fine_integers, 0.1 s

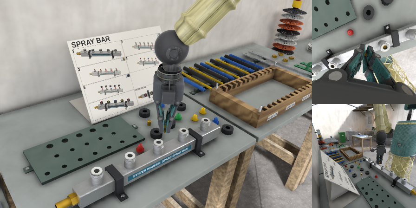R 663 -33 134, -1 0 -100, -77 -64 0, 6. Base. Camera 273 530 613, 52 -68 -52, -77 -63 6
66259,-3347,13436,28387,-13391,-77,599,0,0,0

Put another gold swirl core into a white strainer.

66007,-2512,13414,28388,-13388,-76,37,2,0,-2
